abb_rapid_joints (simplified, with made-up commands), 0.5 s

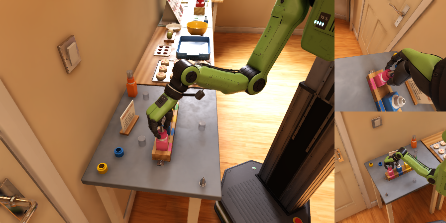R joints 20 -6 95 -79 -10, 582 -100 117, 0 0 -100, 99 17 0, 13, tips 4 26 125, 27 62 126, 6 45 69, -10 42 61. Torso joints 803. Base. Camera 738 396 657, -26 -71 -65, -93 36 -2
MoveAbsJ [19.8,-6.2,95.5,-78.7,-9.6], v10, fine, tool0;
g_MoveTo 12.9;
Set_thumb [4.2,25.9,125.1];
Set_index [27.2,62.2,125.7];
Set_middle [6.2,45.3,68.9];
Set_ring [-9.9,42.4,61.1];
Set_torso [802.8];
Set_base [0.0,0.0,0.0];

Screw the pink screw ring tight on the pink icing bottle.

MoveAbsJ [19.7,-6.3,95.6,-78.7,-9.6], v10, fine, tool0;
g_MoveTo 2.1;
Set_thumb [21.0,43.1,119.0];
Set_index [17.8,47.2,119.9];
Set_middle [6.2,45.3,69.0];
Set_ring [-9.9,42.4,61.2];
